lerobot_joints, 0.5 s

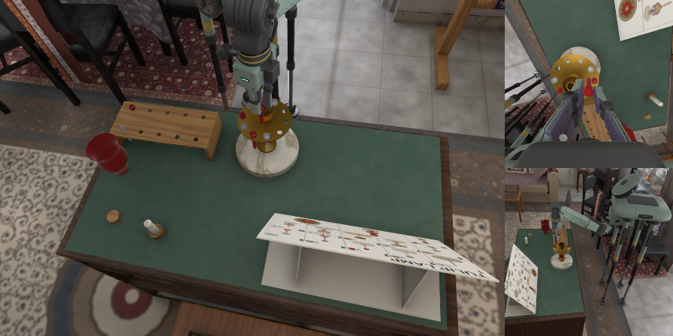R joints -76 117 74 67 69 114 98, 660 332 293, 0 0 -100, 99 -13 0, 16. Torso joints 610. Base. Camera 1116 559 920, -41 -25 -88, -37 92 -9
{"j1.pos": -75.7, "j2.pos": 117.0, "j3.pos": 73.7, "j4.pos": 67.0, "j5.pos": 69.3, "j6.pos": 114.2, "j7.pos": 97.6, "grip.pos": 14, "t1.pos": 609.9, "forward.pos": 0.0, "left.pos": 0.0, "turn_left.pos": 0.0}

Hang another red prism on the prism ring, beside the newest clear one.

{"j1.pos": -80.3, "j2.pos": 114.8, "j3.pos": 75.2, "j4.pos": 69.0, "j5.pos": 70.7, "j6.pos": 111.7, "j7.pos": 95.4, "grip.pos": 11, "t1.pos": 608.8, "forward.pos": 0.0, "left.pos": 0.0, "turn_left.pos": 0.0}
